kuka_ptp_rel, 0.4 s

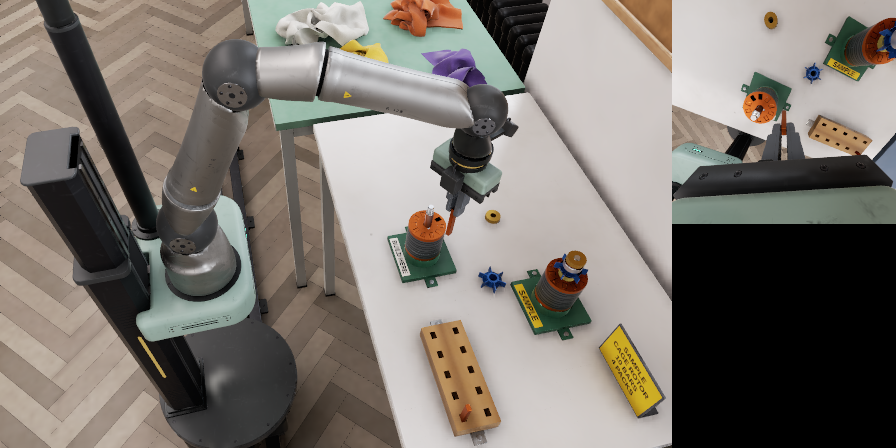R joints 13 17 -4 86 1 76 135, 529 -140 220, 0 0 -100, 48 -88 0, 7. Torso joints 440. Base. Camera 176 -701 976, 14 60 -79, 97 -23 0

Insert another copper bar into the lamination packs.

PTP_REL {A1 -5.37, A2 -0.75, A3 0.16, A4 2.69, A5 0.05, A6 -1.89, A7 14.96}
GRIP(0.1)
